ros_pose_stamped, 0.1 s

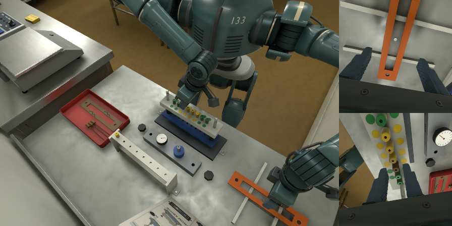R 339 -16 177, -6 -27 -96, 98 -18 -1, 26. L 479 340 102, 1 -2 -100, 98 -19 1, 79. Base. Camera 741 172 730, -49 -32 -81, -47 88 -6
right_pose: {position: {x: 0.3392, y: -0.0164, z: 0.1768}, orientation: {x: 0.762, y: 0.633, z: -0.107, w: 0.085}}
right_gripper: {position: 0.0264}
left_pose: {position: {x: 0.4793, y: 0.3399, z: 0.1016}, orientation: {x: 0.772, y: 0.636, z: -0.003, w: 0.008}}
left_gripper: {position: 0.0788}
base: {forward: 0.0000, left: 0.0000, turn_left: 0.000}

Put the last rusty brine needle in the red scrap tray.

right_pose: {position: {x: 0.3388, y: -0.0227, z: 0.1737}, orientation: {x: 0.755, y: 0.626, z: -0.150, w: 0.122}}
left_pose: {position: {x: 0.4795, y: 0.3399, z: 0.1015}, orientation: {x: 0.772, y: 0.636, z: -0.003, w: 0.008}}
base: {forward: -0.0002, left: 0.0002, turn_left: 0.000}
